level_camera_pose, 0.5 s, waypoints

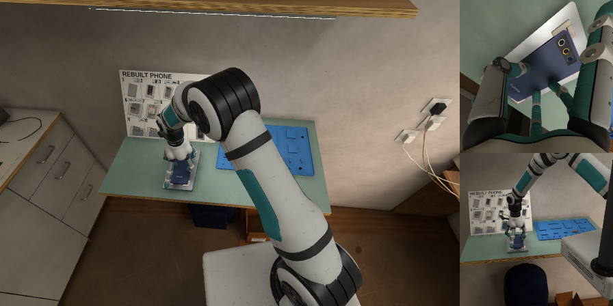R -195 777 535, 0 100 0, 100 0 -9, 46, tips 0 -30 146, 110 -35 132, 18 26 146, -18 26 146, -112 -36 130. Base. Camera 817, 0 79 61, 100 0 0
R451694384500600500600500491046t500500500i500500500m500500500r500500500l500500500 B500500500

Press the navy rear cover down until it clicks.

R451698383500600500600500491034t500507498i497500503m496493498r504494498l504501504
